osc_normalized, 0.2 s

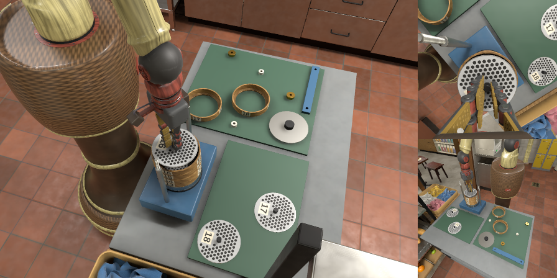R 303 -381 225, 0 0 -100, 52 -86 0, 11. Base. Camera 329 -854 959, 7 54 -84, 99 -13 0

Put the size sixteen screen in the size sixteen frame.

[0.009, -0.002, -0.085, 0.000, 0.000, 0.000, 1.00, 0.000, 0.000, 0.000]
